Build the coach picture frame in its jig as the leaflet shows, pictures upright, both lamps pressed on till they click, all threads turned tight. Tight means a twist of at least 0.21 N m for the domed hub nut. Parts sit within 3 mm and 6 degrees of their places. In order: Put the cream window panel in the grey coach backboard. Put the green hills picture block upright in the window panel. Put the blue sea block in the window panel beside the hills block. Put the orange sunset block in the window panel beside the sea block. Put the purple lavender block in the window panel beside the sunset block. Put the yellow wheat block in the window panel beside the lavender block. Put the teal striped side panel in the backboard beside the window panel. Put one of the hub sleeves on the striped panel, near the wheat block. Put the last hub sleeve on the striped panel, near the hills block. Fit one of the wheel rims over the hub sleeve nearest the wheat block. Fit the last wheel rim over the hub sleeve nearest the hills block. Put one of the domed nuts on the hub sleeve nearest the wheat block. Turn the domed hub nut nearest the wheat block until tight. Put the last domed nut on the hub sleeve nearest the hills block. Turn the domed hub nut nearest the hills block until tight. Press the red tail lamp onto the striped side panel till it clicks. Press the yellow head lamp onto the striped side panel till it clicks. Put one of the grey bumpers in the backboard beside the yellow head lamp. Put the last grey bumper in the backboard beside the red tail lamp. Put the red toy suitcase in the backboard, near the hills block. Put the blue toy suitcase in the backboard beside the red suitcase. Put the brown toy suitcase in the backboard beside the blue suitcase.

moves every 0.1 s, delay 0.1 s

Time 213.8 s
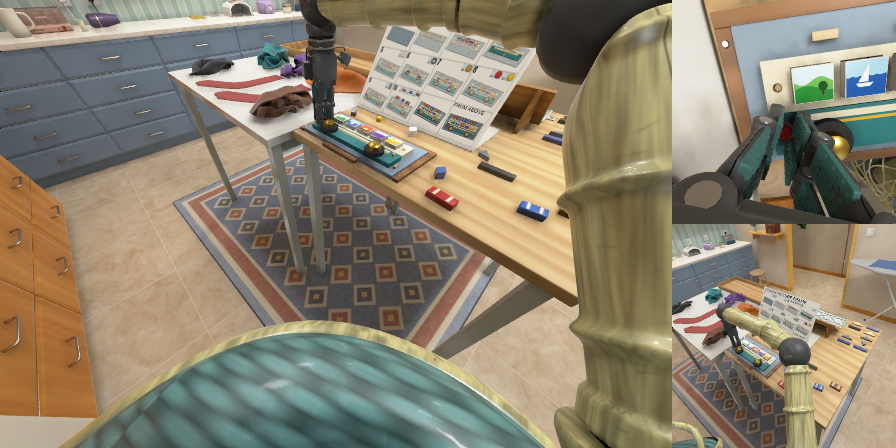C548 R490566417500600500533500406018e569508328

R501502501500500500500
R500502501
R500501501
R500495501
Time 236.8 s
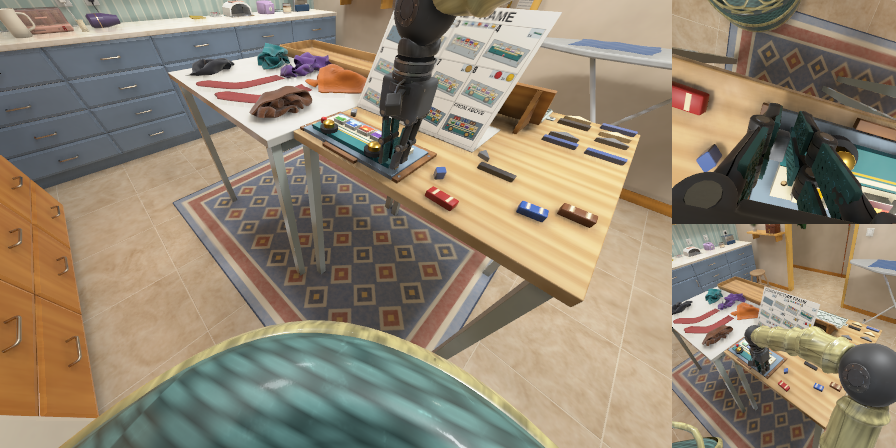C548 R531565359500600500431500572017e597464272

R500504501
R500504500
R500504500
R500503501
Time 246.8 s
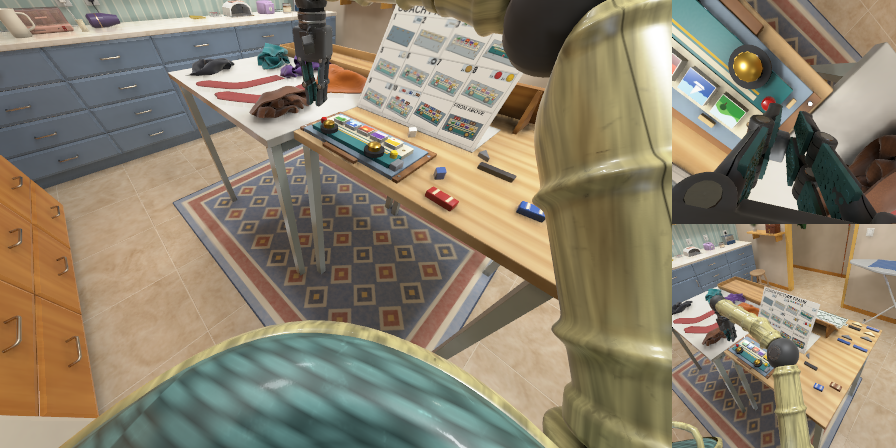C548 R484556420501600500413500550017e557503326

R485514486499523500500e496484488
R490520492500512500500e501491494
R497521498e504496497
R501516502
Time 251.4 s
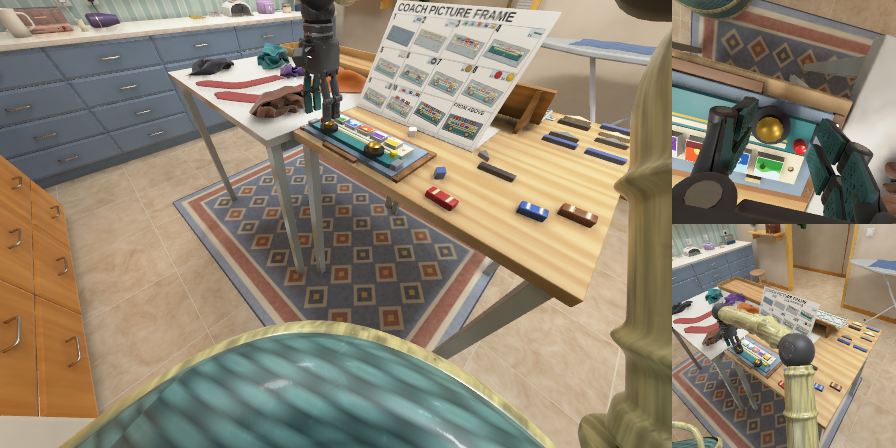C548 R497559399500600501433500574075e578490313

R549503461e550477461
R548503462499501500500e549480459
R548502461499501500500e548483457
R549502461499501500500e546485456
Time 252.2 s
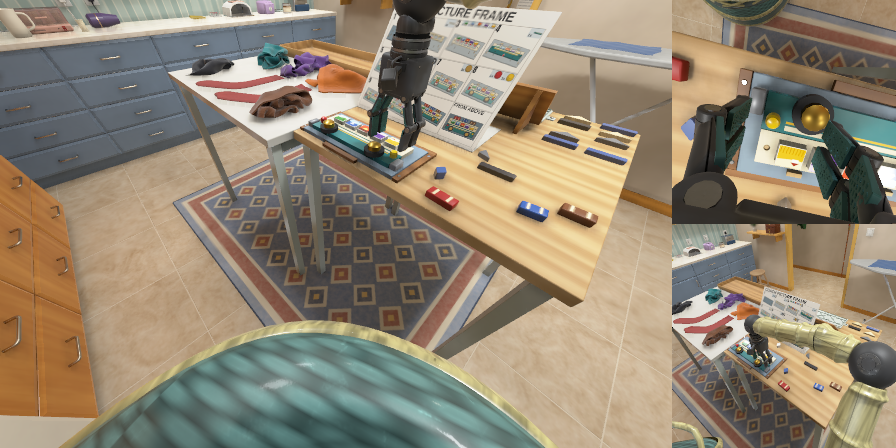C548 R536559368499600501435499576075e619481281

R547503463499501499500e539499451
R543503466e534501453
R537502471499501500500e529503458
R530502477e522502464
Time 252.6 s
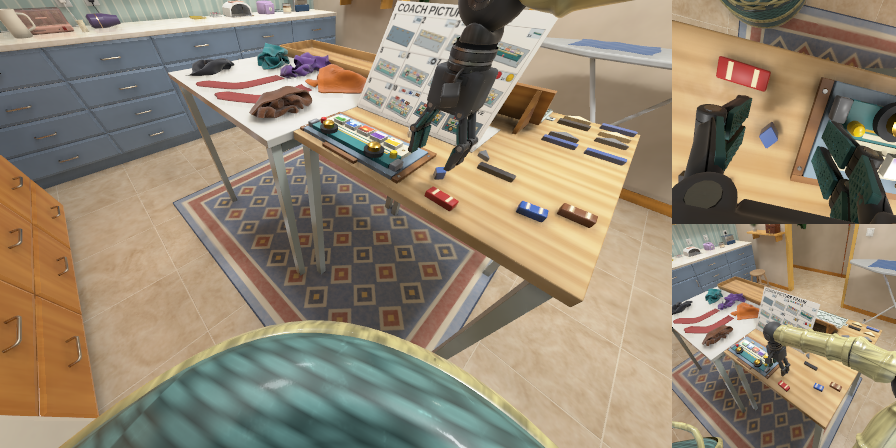C548 R555560352500600501436499577075e635483263

R523502482499501499500e516501471
R514503489
R506505497
R501505501499500500500
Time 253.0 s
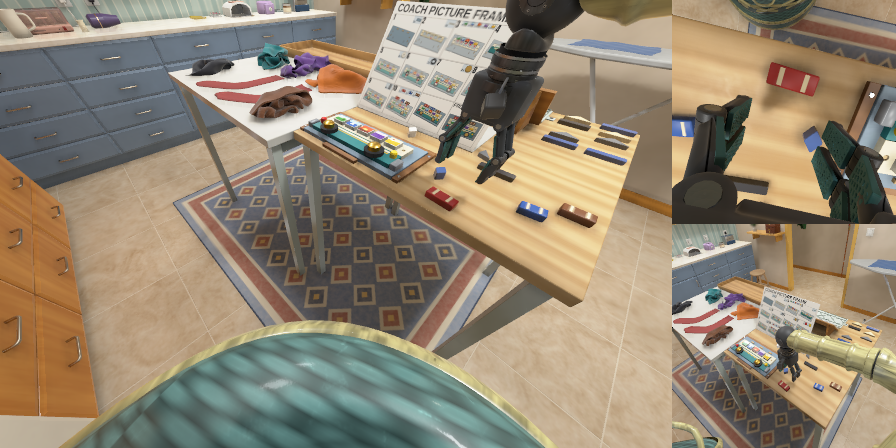C548 R564560345500600501437500577075e640485257

R500503501
hold
hold
hold
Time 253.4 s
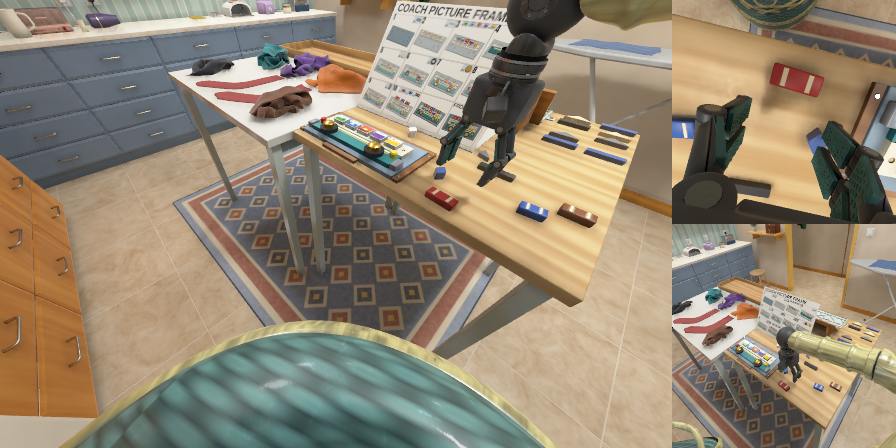C548 R564561345500600500437500577075e640485257

R495504498
R489507493
R484511490
R483515489
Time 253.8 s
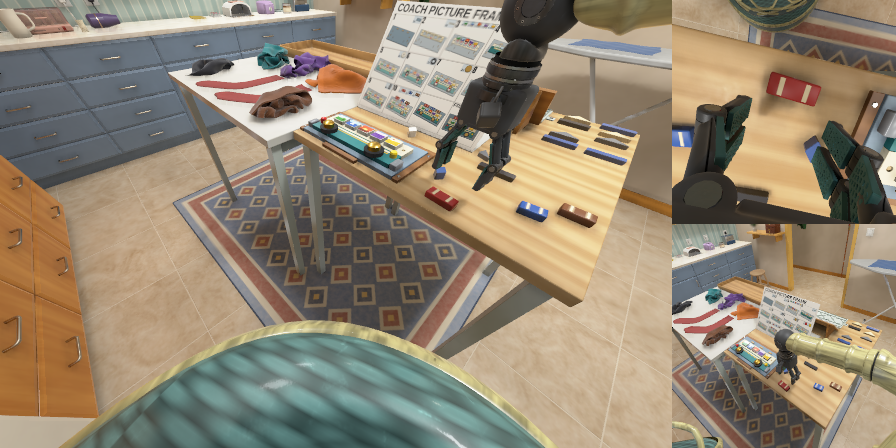C548 R560563342500600500437500577075e639483257

R488520492e498498499
R494522496e501502500
R499519500
R500512501500500500460
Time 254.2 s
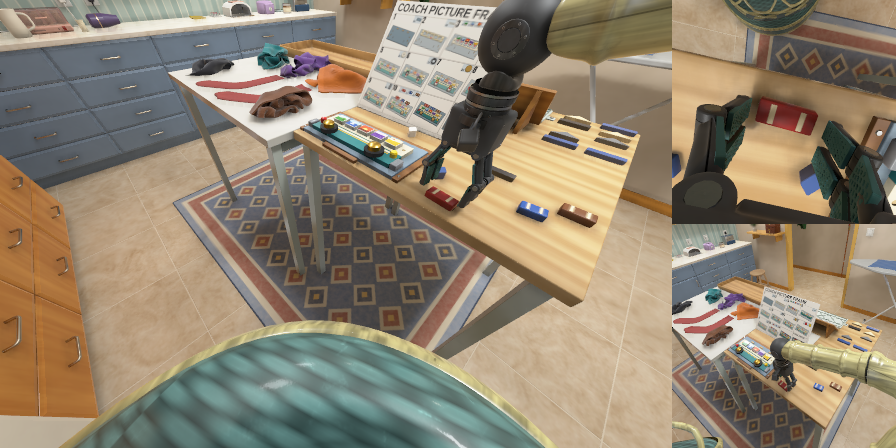C548 R556571340500600500437500577075e638484260

R500506501500500500460
R500503501500500500460
R500502501500500500490
R500502501500500500490
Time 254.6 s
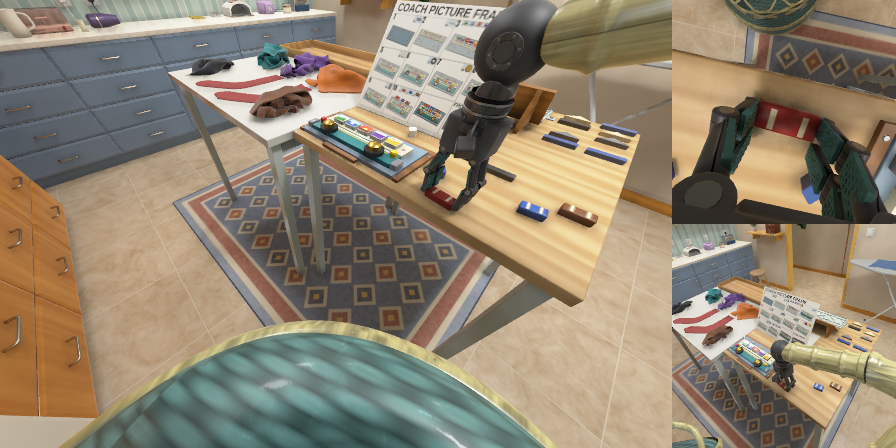C548 R556572340500600500437500577061e638484260

R500502501500500500490
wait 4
R500495501
R500486501
R500477501e499493486
R499472504e498493488
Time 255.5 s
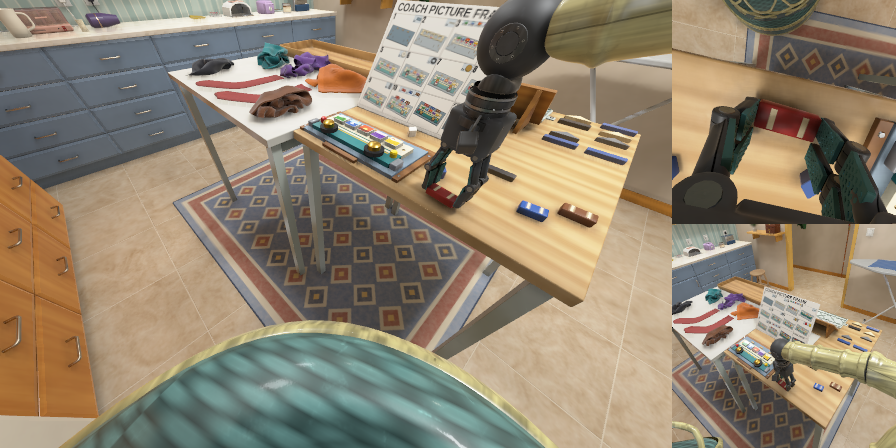C548 R556568340500600500437500577061e638483258

R494474516
R486478530499499500500
R479489545499498500500e473491529
R476498554e470496539
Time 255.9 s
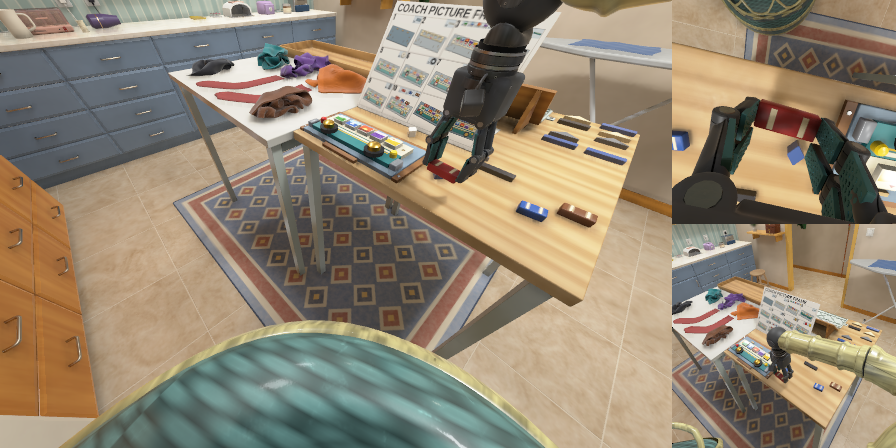C548 R552556348500600499436501577061e630480266

R475502557501499500500e469499541
R474502557e467500539
R474502557501499500500e466502538
R474503557501498500500e465505538
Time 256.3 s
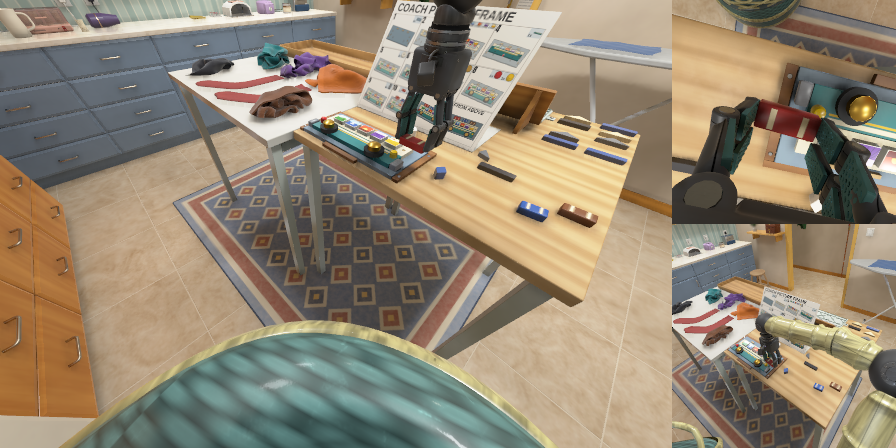C548 R541556372500600499435501576061e616483287

R474503557e464506536
R474503557501499500500e463508535
R474503557501499500500e461511535
R474503557e460513533
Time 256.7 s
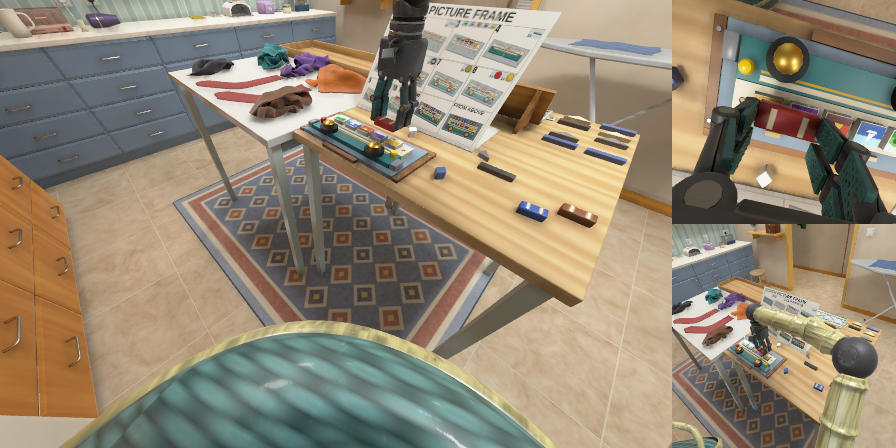C548 R528556399500600499433501574061e599489305

R475503556501499500500e459515531
R476504553e459517529
R481510544501499500500
R486516533
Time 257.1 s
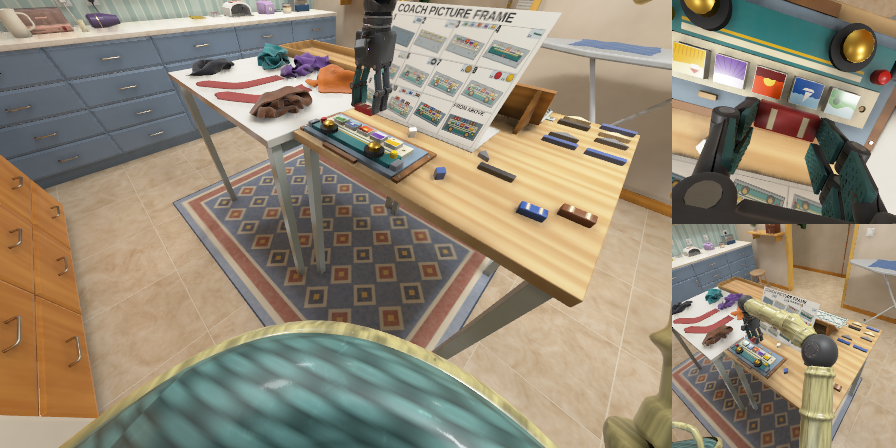C548 R519557418500600498432501573061e581500320

R493521518
R498522507
R501516502
R501509501
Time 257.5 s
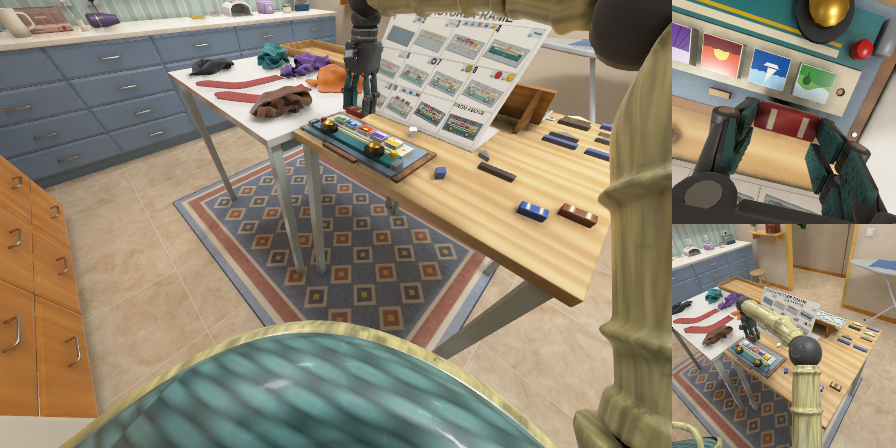C548 R516565424500600499432501573061e578504324

hold
hold
hold
R501503501500499500500
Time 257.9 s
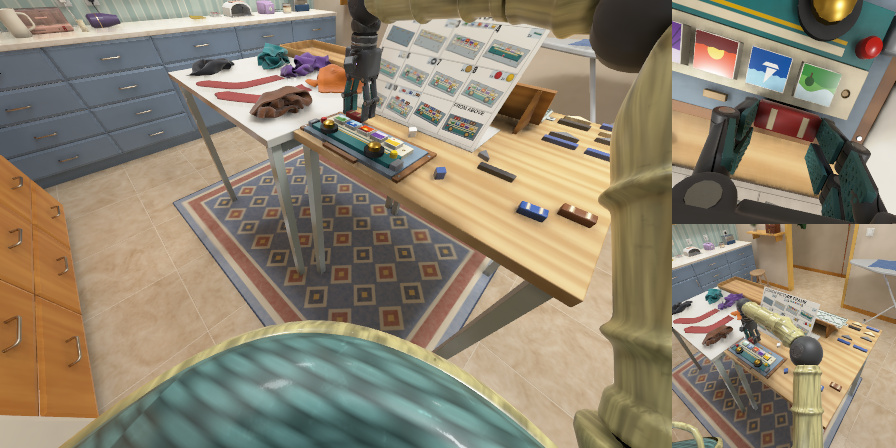C548 R516566424500600500432500573061e578504324

R501504501
R501505502
R500505502
R500504501
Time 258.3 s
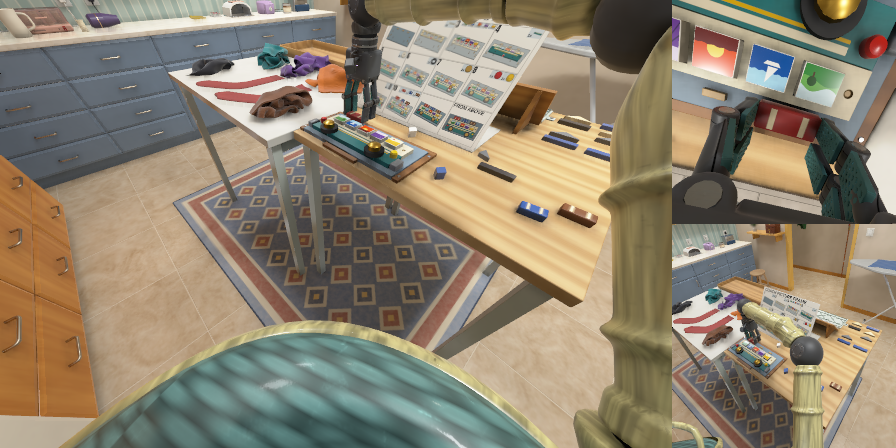C548 R516567424500600500431500572061e578504324

R499503500
R500502501
R500503502
R501502502
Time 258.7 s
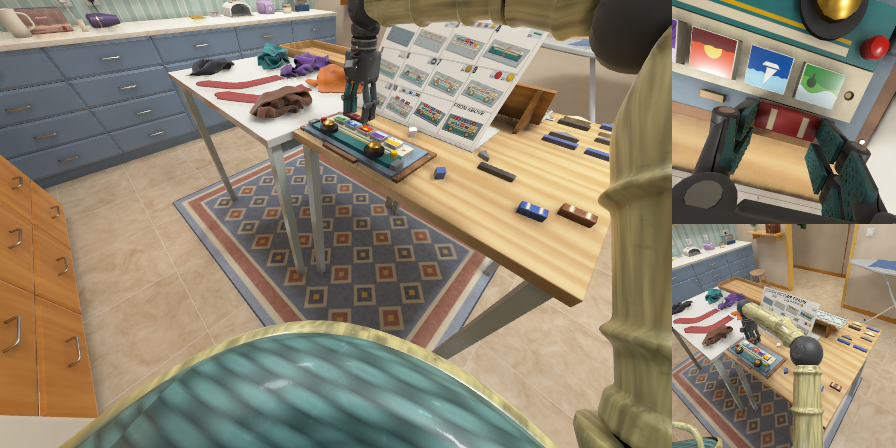C548 R516568424500600500431500572061e578504324

R502502502e505495495
R502502501
R501503500
hold
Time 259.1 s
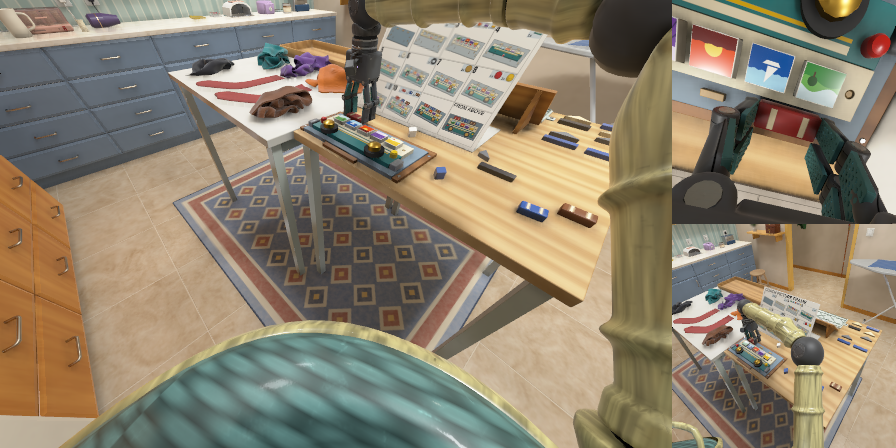C548 R517567424500600500431500573061e580505324

R500504501
R500506502
R500508502
hold
R500508501
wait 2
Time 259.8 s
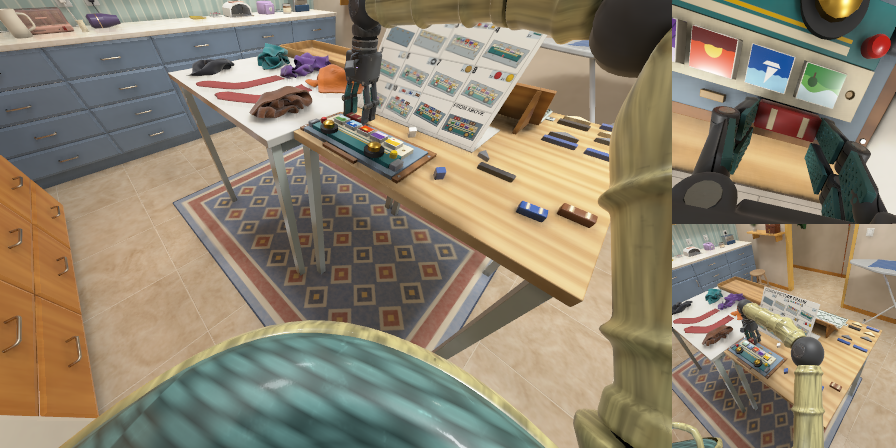C548 R517567424500600500431500573061e580505325

R500504502
R500500502
R500495501
R500492501
R500497501
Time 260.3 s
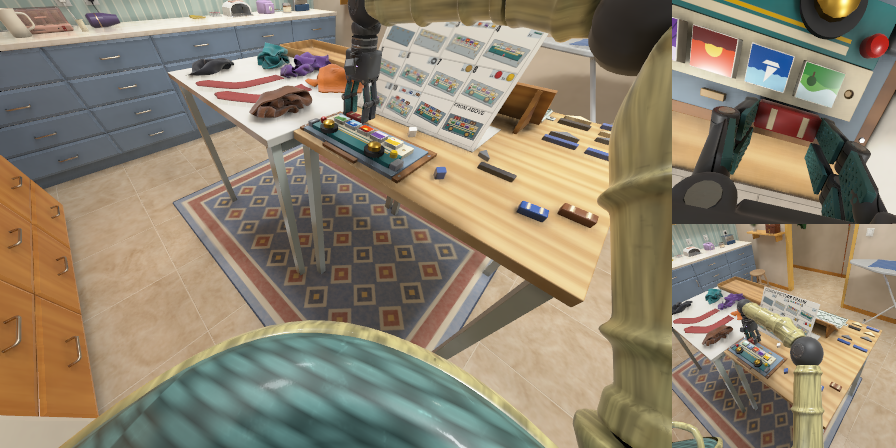C548 R516566424500600500431500572061e579504324

R500503502
R501505501
hold
hold
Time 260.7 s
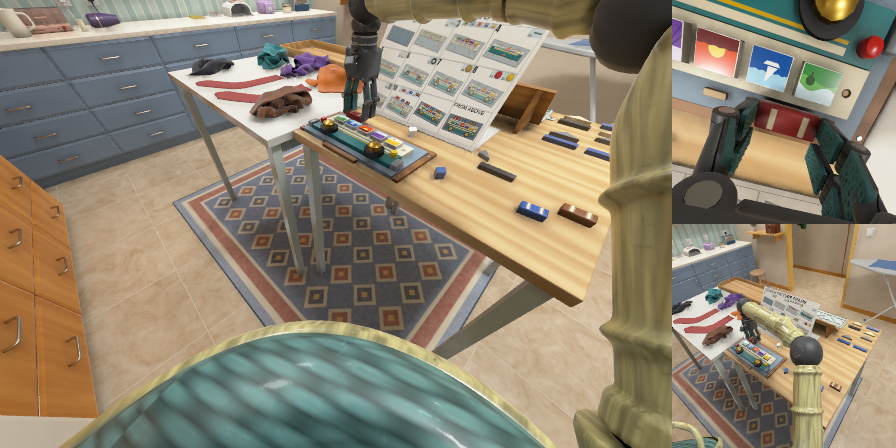C548 R517566424500600500431500572061e579504324

R500501502
hold
R499503501
R499504501
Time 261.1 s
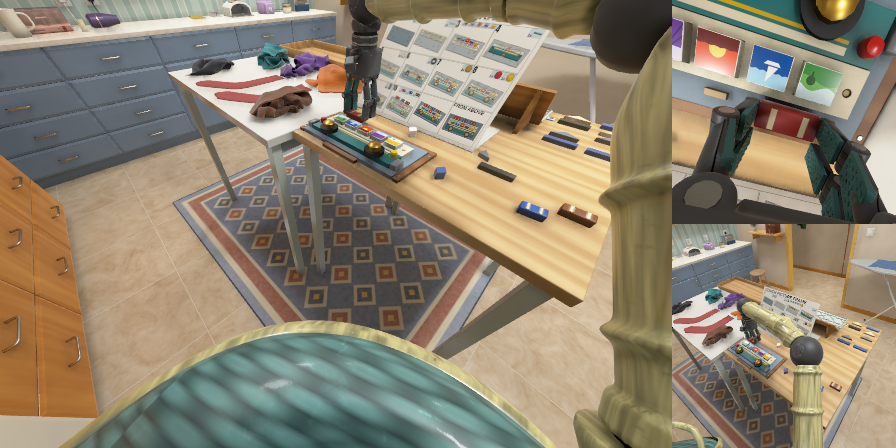C548 R516566424500600500431500572061e578504324

R499505502
R500505502
R500504501
R500503500
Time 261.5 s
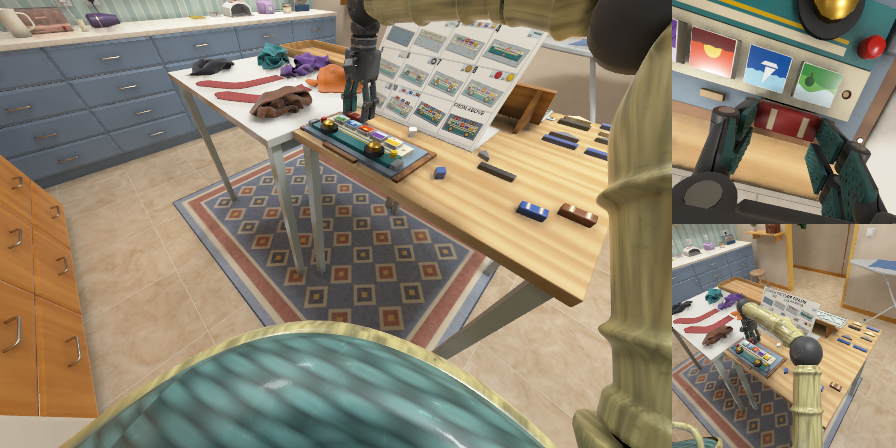C548 R516567424500600500431500572061e578504324

hold
R500502502
R501502503
hold
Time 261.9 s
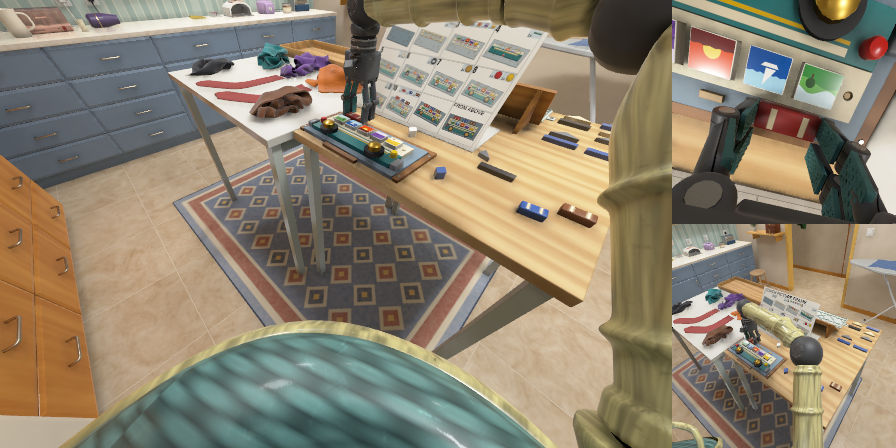C548 R516567424500600500431500572061e578505324

R501503501
R501503500
R500503500
R500504501
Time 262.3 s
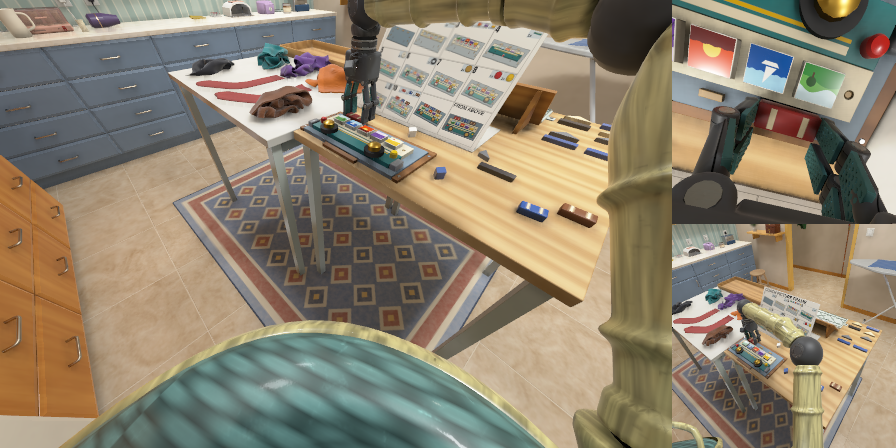C548 R516568424500600500431500572061e579504324

R499505502
R500505502
R500504501e505495495
hold
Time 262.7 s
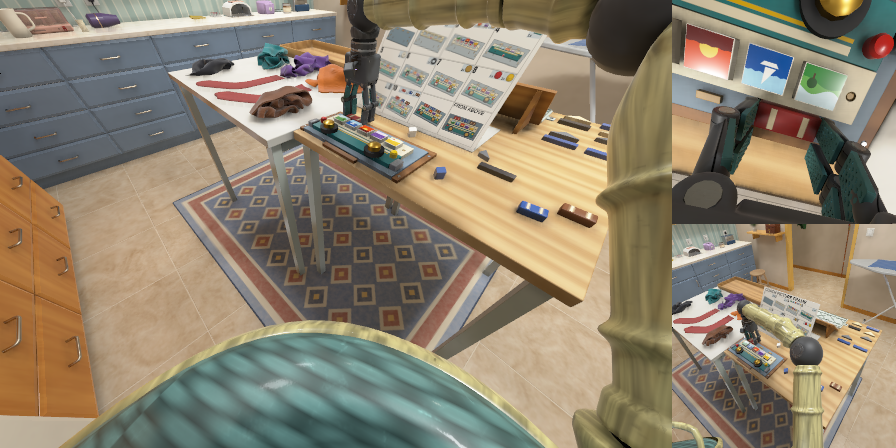C548 R516569424500600500431501572061e579505325

hold
R500502502500500500510
R500502502500500500507
hold
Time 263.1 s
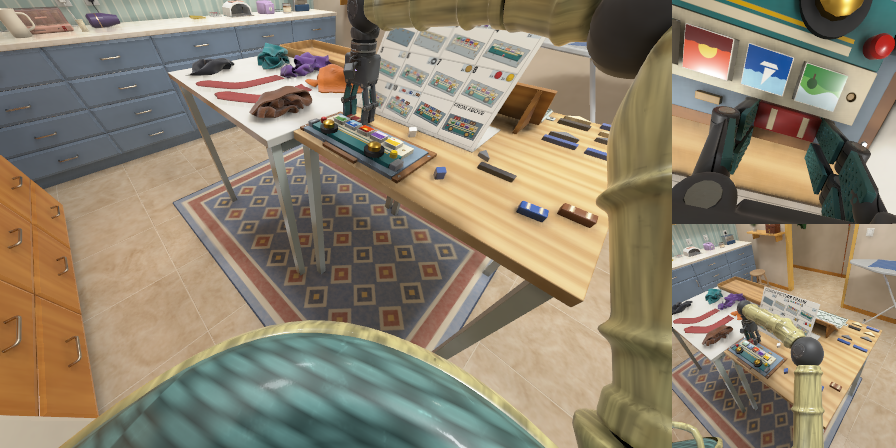C548 R516569424500600500431500572067e579505325

hold
R501501501
R501494501
R501486500
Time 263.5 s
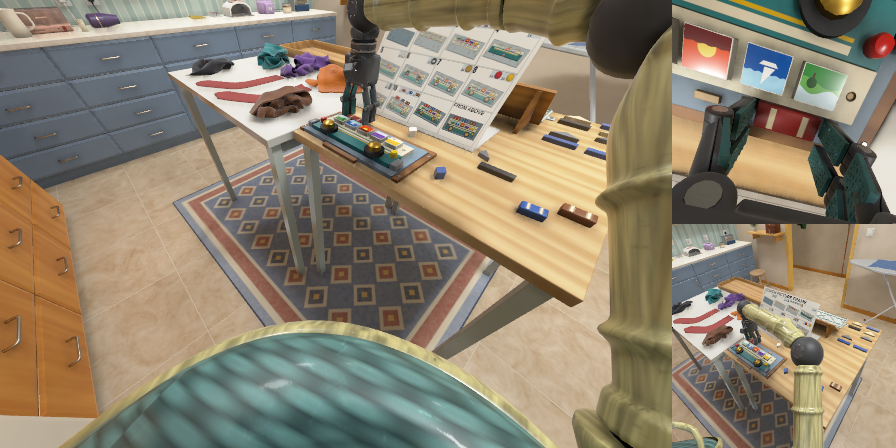C548 R516569424500600500431500572068e579505324

R503480496
R509480491500499500491
R522486478e529476475
R533495466500498500500e544474466
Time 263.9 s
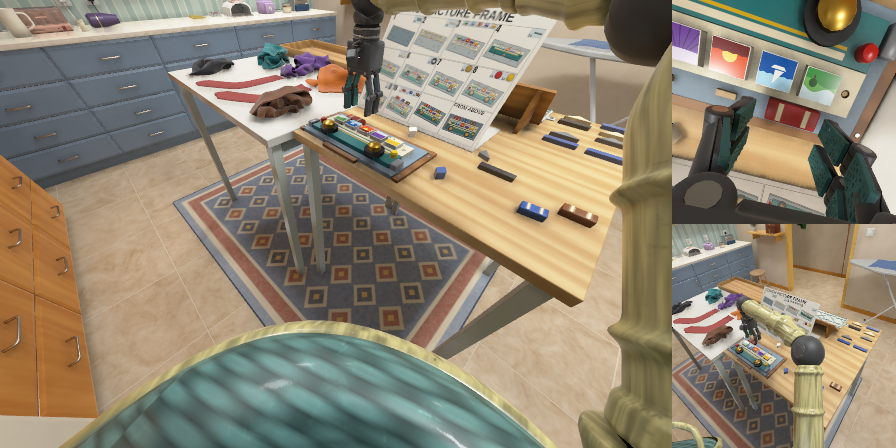C548 R521560419500600500430500572058e584499319

R540499458e551474459
R541501455499498500500e551476456
R542501454499498500500e550479454
R543501454499498500500e549482452
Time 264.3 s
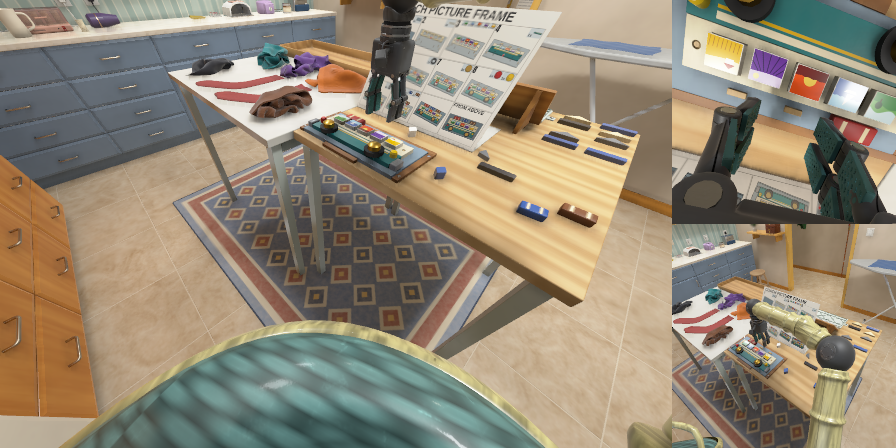C548 R538559400500600501428500570059e606492304

R543501453499498500500e547486451
R543501453499498500500e545489449
R543502454499498500500e543492448
R543501454499498500500e541494447
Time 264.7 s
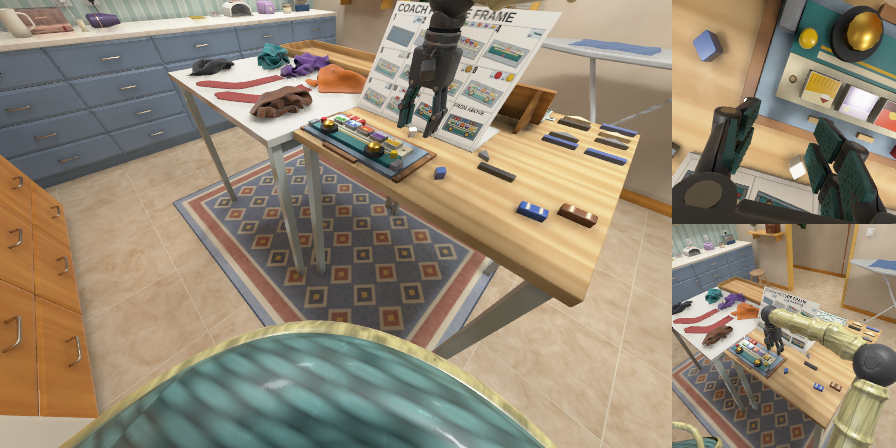C548 R556559380500600501426499568059e626489285

R543501454498497500500e540497445
R543502453e539501444
R543502454499498500500e537505443
R542501454499498500500e536508442
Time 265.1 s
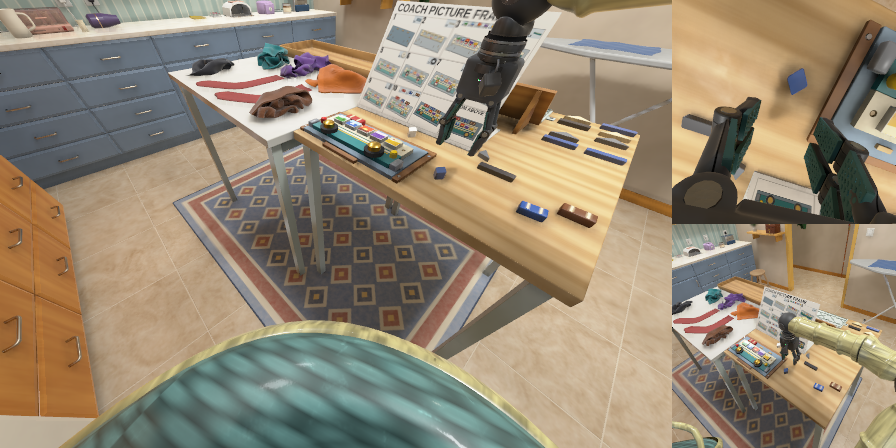C548 R573559362500600501424499566059e643491263

R541501455499498500500e533511442
R540501457499498500500e530513443
R536501461499498499500e526514448
R530501468e521514455
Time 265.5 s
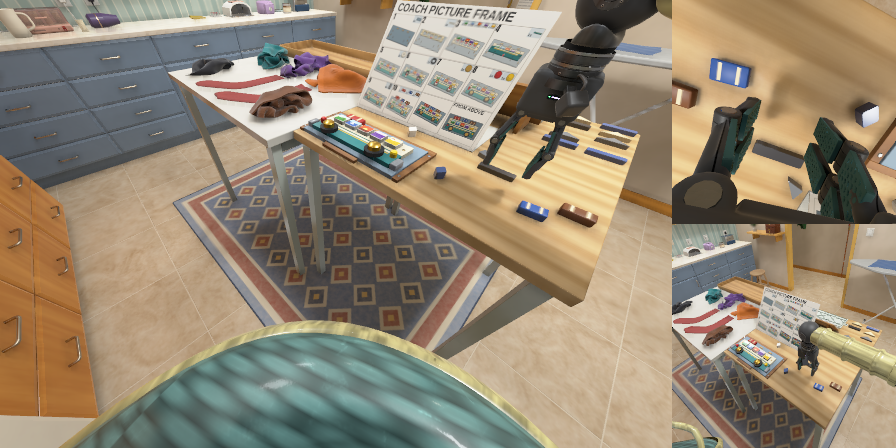C548 R590559343499600501422499563059e657497242

R523502476
R517502483499499500500
R509503491
R503505498
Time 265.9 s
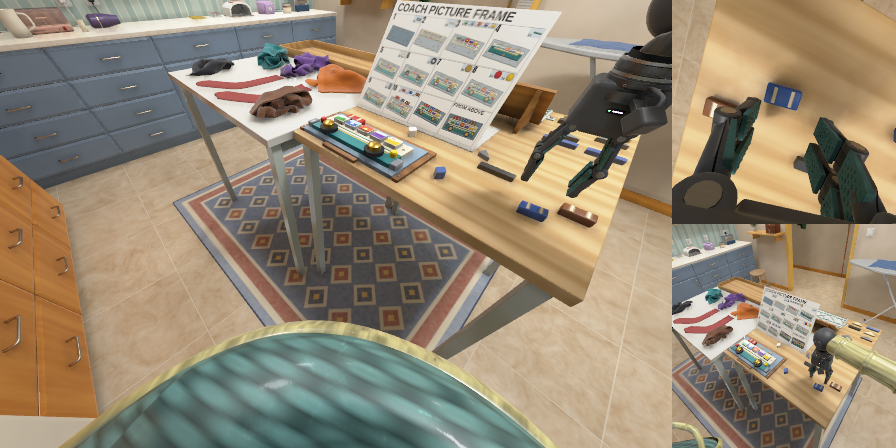C548 R599559333499600501422499562059e662502233

hold
hold
hold
R496504497
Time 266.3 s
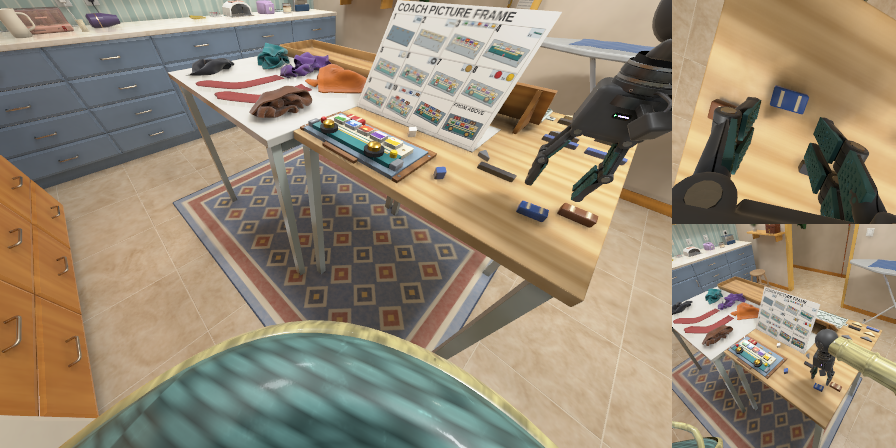C548 R599560333500600500421500562059e662502233

R492507491
R488511486
R487516485e503502489
R491520490499500500500e504505493
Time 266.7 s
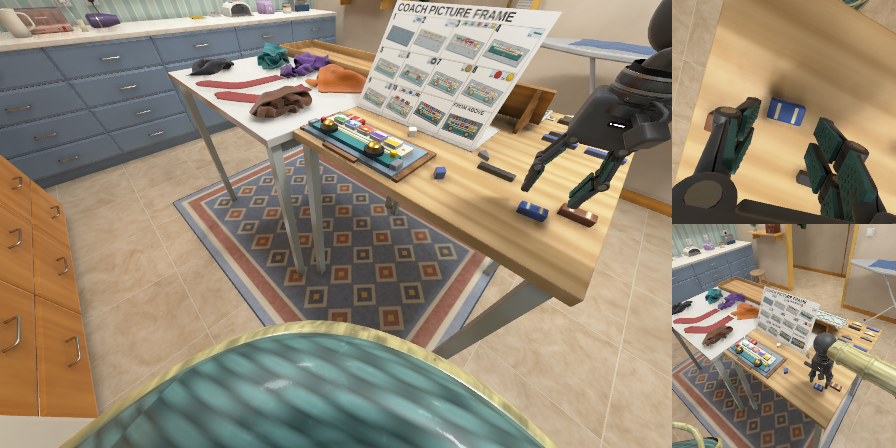C548 R596563328500600501422500562059e662502231

R496522496e504505495
R498519500e503504496
R499512501500500500460
R500507501500500500460
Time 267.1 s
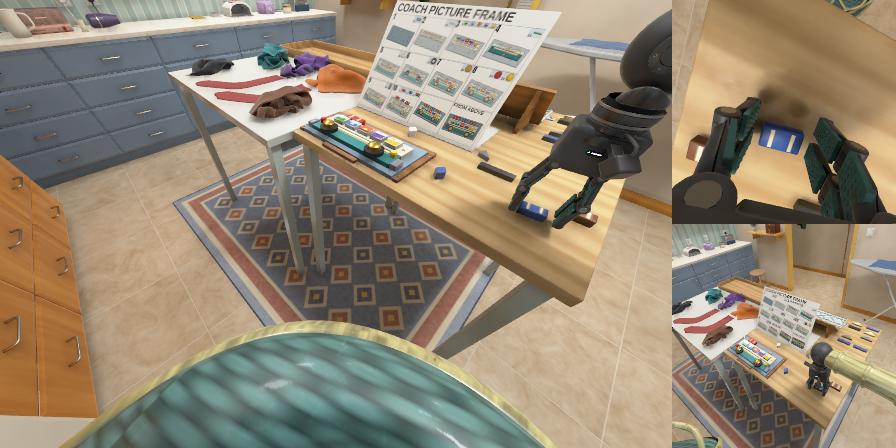C548 R594571326500600500422500562059e664504232

R500503501500500500460
R500502501500500500460
R500502501500500500490
R500502501500500500490
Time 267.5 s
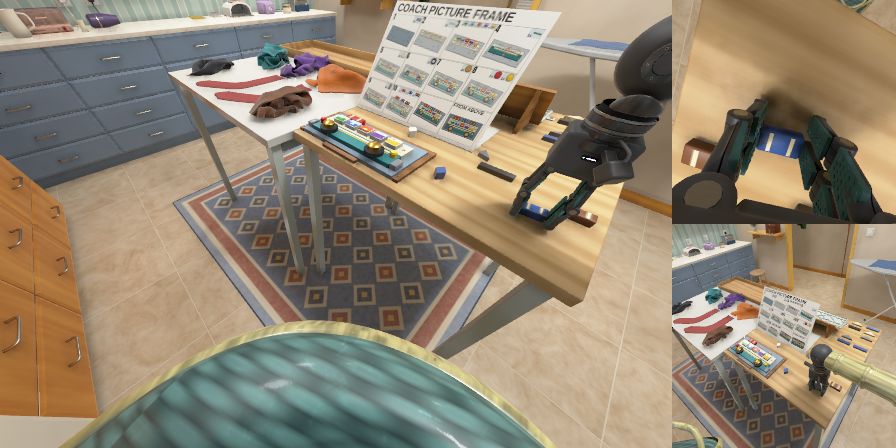C548 R594572326500600500422500562045e664504232

R500502501500500500490
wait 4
R500494501
R500485501500499500500
R499475501500493500500
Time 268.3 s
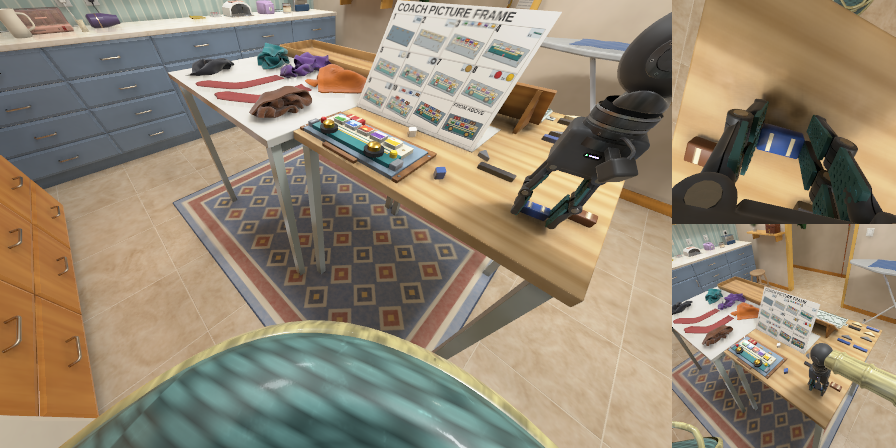C548 R594567326500600500420500561045e663503231

R498471504500485500500e498496494
R491473515499474500500e495495510
R482481527499465500500e490492526
R473490537499460500500e487491538
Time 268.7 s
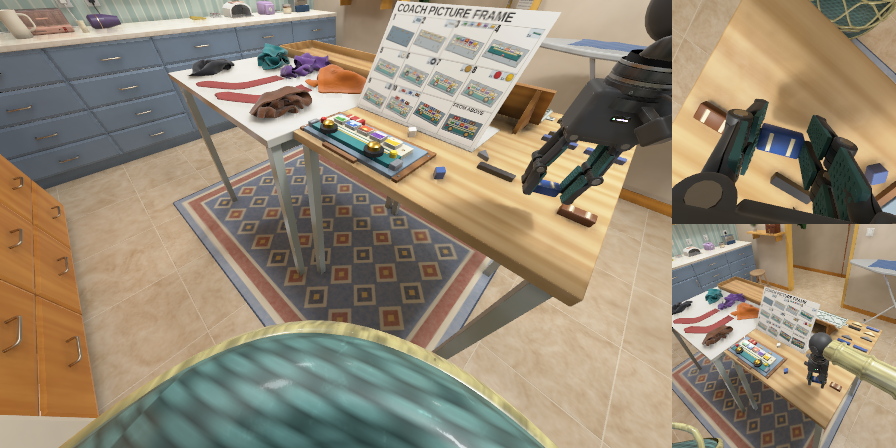C548 R590557332500600500405500530045e660501237

R470498541500459500500e486494544
R469502543500459501500e486497545
R469503543501459501500e485500545
R469502543501460501500e483502544
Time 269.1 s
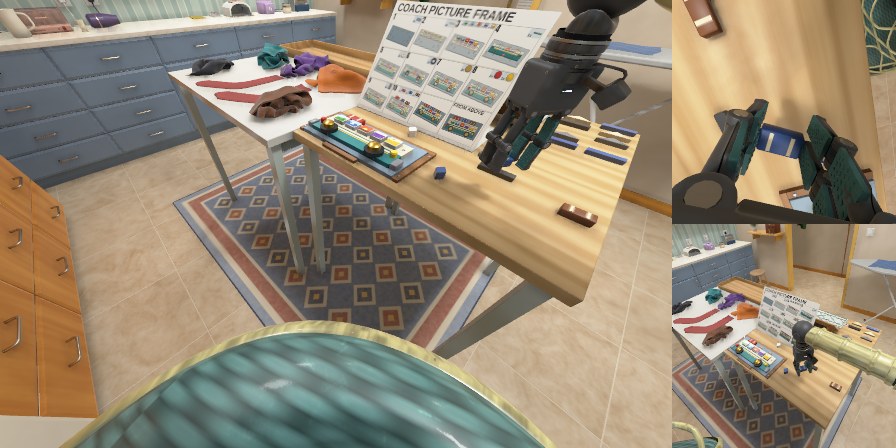C548 R575556351500600499407500462045e653501259

R469503543501460500500e482504544
R469503543501459500500e480506544
R469502543500459501500e479507542
R469502542500459501500e477508541
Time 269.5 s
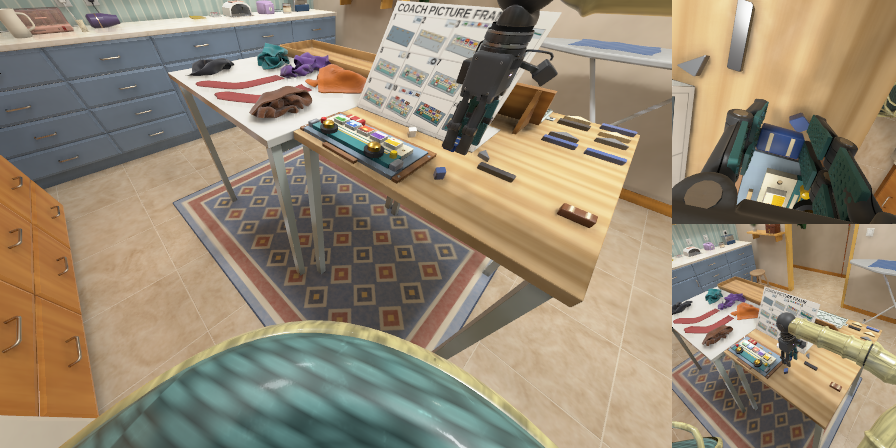C548 R561555369500600499446499416045e644504281

R469503543501459500500e476509540
R469503543501460500500e475510539
R469502543501460500500e473510538
R469502543501459501500e471511536
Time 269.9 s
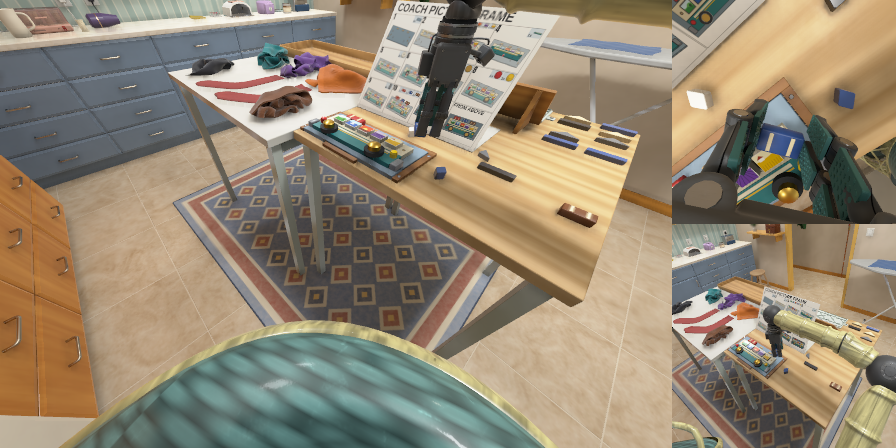C548 R548556386500600499504499400045e632511300

R469503543501459501500e468511535
R470503543501459500500e466511533
R470503542501461500500e465510531
R474509537501470500500e469510526
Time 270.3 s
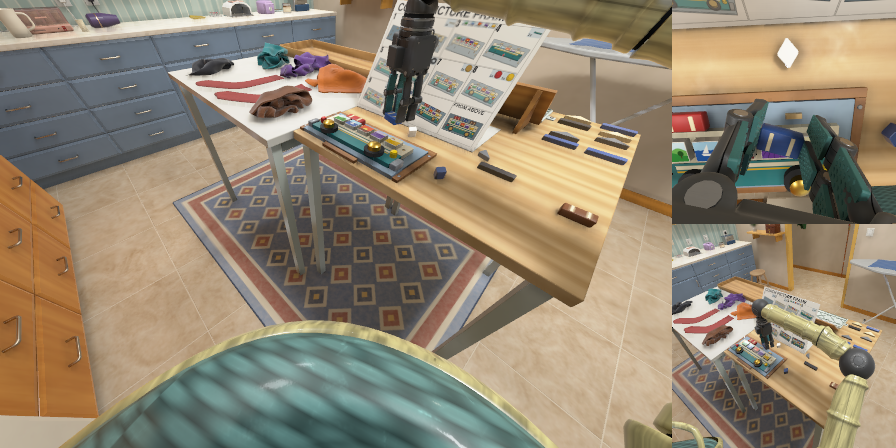C548 R534556404500600499558500419045e617518317

R479516530501480500500e476508519
R489521518501490500500e490506509
R497522507e502504501
R501516501
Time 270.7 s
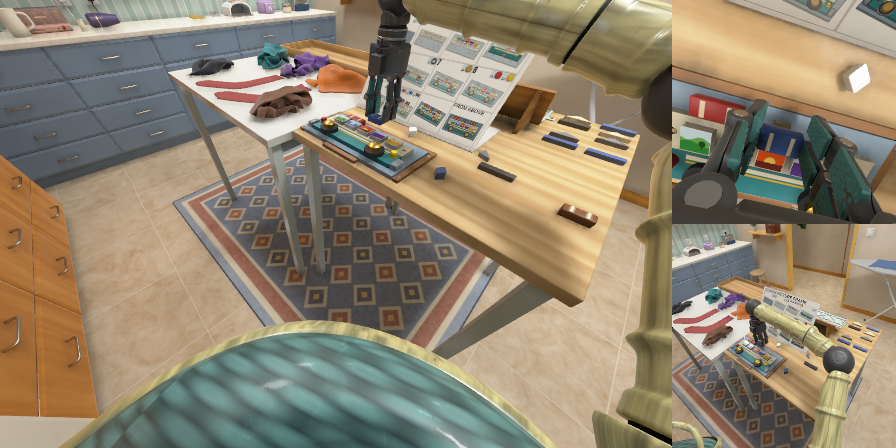C548 R530564410500600500569500427045e610523324

R501510501
R500505501500500500500
hold
hold
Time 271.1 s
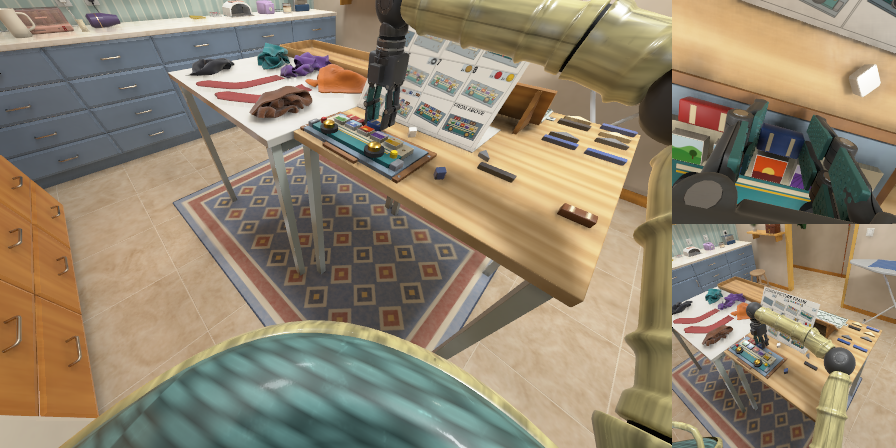C548 R530565410500600500569500427045e611524323

hold
R501502502
R501503502
R501505502
R501505502
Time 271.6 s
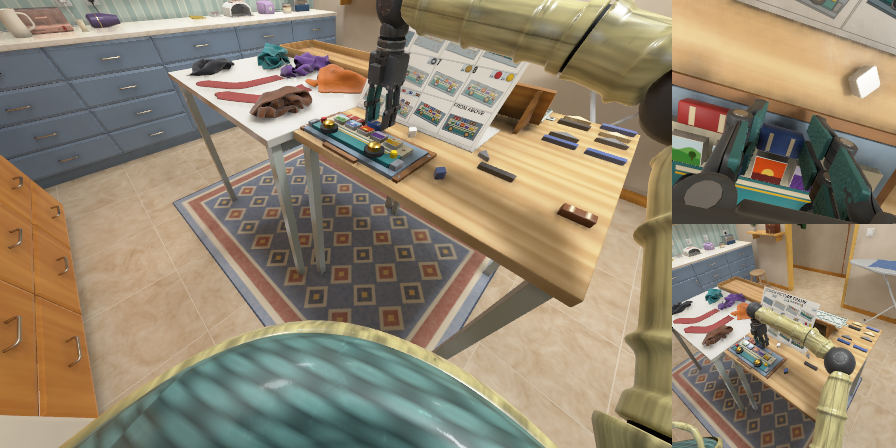C548 R530566410500600500568500427045e611524324

R501504502
R501503501
hold
R500503500
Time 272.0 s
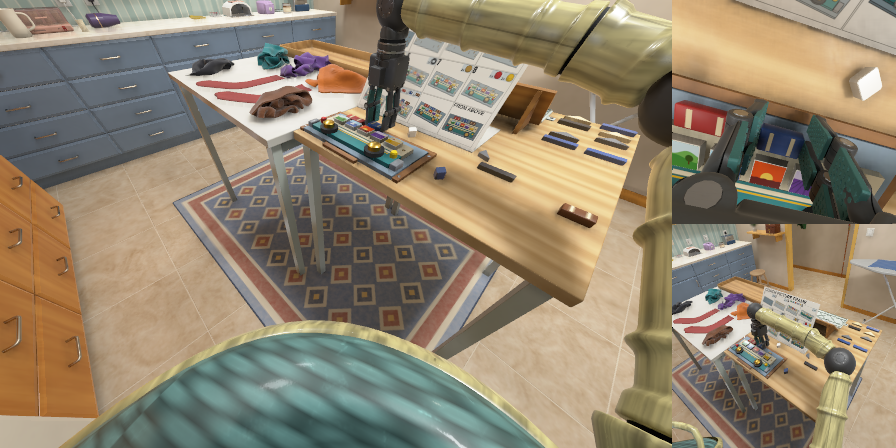C548 R531567410500600500568500427045e611524324

R499503500
R499502501
R499501502
R499502502
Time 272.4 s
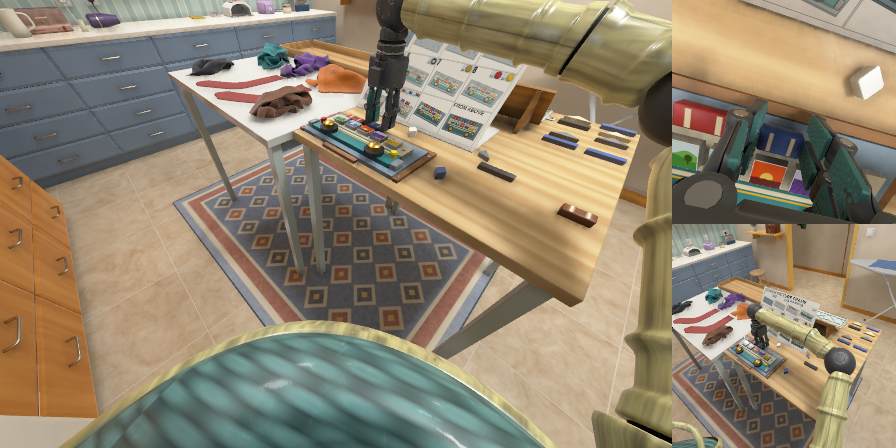C548 R530567410500600500568500427045e611524324

R500503502
R501504501
R501506501
R500507501
R500505501
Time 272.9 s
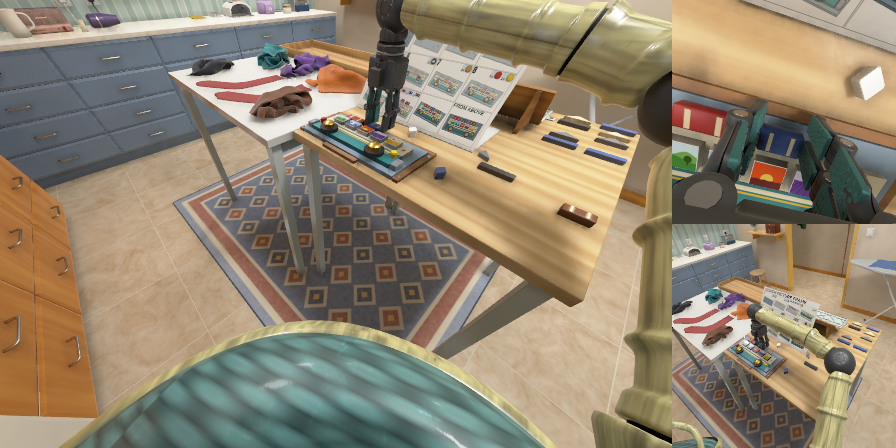C548 R530568410500600500568500427045e611525324

hold
hold
R500502501500500500510
R500502501500500500507
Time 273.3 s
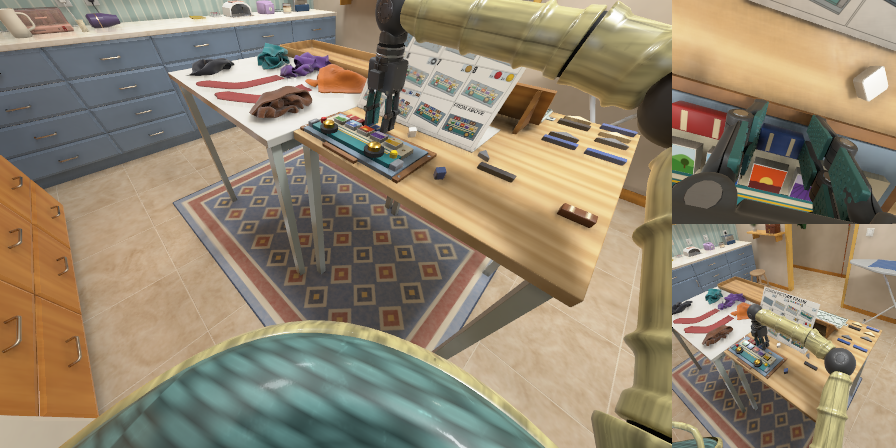C548 R530568410500600500568500427049e611525324

hold
hold
R501497501
R501490501e500492496
